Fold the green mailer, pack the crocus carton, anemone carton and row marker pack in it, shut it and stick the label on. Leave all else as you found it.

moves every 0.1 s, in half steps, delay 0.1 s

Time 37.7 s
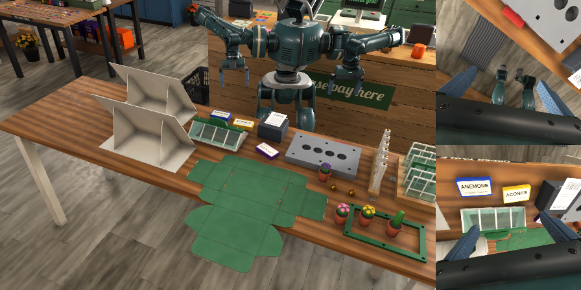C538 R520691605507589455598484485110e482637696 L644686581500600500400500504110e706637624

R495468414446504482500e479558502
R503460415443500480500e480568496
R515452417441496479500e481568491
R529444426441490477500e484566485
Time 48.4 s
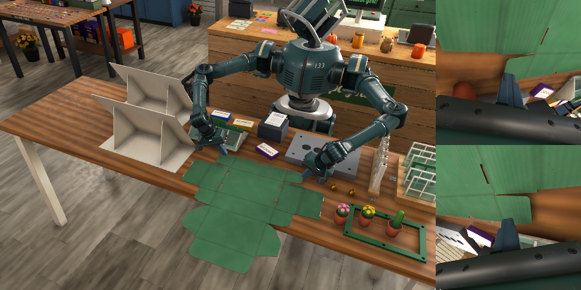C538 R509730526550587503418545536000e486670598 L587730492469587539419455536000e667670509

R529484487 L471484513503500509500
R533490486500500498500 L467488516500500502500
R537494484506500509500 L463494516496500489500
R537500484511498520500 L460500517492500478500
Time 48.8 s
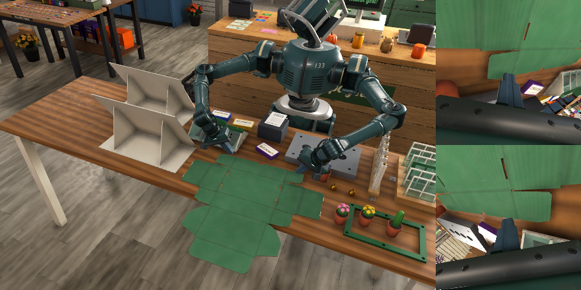C538 R515727523553585501420549536000e486670598 L581726495466585540420451535000e666670509

R540506483514498527500 L460506517491502472500
R540514483515498527500 L460512517491502472500
R535522484514500525500 L465520516490500474500
R531528487512500522500 L471528513492500476500
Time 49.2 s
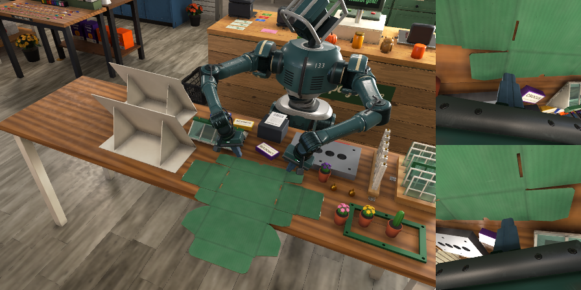C538 R524728520536593511413529539000e492667588 L572728499484593534413471539000e651666509

R524532492507500516500 L478532508493500482500
R515534495504500511500 L485534505494500489500
R507530495505500509500 L491528505495500491500
R502516498505500507500 L498516502497500491500
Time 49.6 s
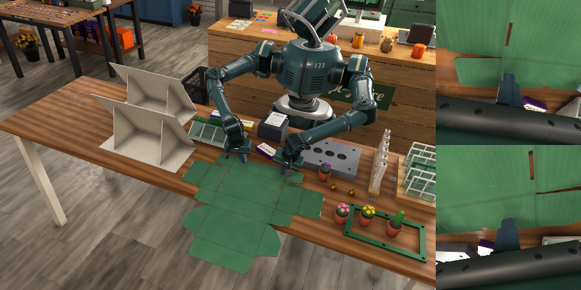C538 R528735518525595516410517540000e498667581 L568735501496595530410483540000e639667511

R487478506505500507500 L513480494497500493500
R474446512503500509500 L526446488497500493500e515456497
R480454511e492466511 L522452492497500495500e513462496
hold
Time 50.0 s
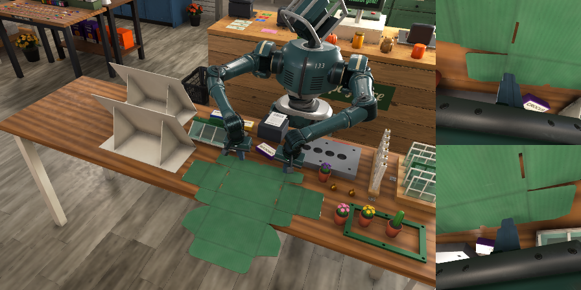C538 R525729519520596519409511541000e498665580 L571729499501596528409489540000e638663511

R498500500
hold
R493498503500498500500 L505500497
R459500511498496500500 L531500485500502502500
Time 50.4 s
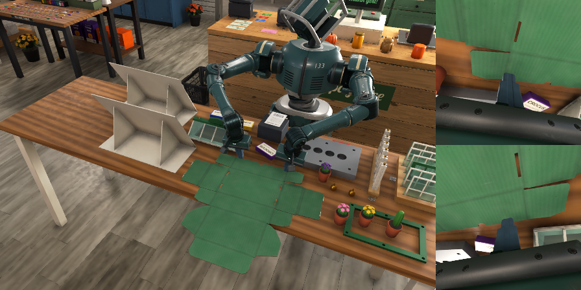C538 R524729519520596519409511540000e498662581 L571729499501596527409490540000e639662511

R421500522496496499500 L561500474499502504500
R397500530496496499500 L579500467497500504500
R393502532496498499500 L579504465497498504500
R406518528496500499500 L562520472499496504500
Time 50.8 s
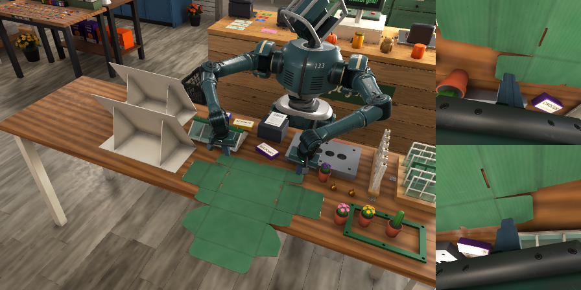C538 R507728525520596517408512537000e493663588 L584729493499597526410488541000e650661509

R427532522496500499500 L542540483500496502500
R459546513496500499500 L520548491498496502500
R487550504 L507542497498496502500
R500532500 L502526500498496502500
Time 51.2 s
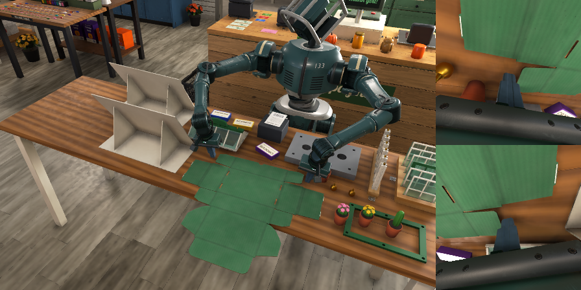C538 R494736529521597515408514537000e488666594 L592737490496597525409486538000e659664508

hold
R500500500 L500500500500500500500
R500500500498500500500
hold
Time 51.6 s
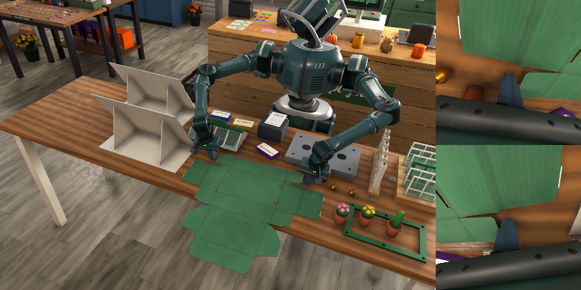C538 R494739529520597514408514537000e489668593 L592739490495597524408486537000e660665508

hold
R516500499 L482500507
R529500497 L470498511500500502500
R525492496496500489500 L474492510504500511500
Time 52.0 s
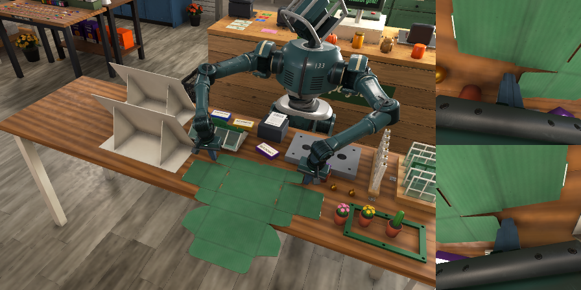C538 R497739528520597514408514537000e488668594 L589739491495597524408486537000e658666508

R515484497490502478500 L483486505508500522500
R519478493487500469500 L480480509511500532500
R524472490486500467500 L476472512512500537500
R528468489485500469500 L471468513511500532500
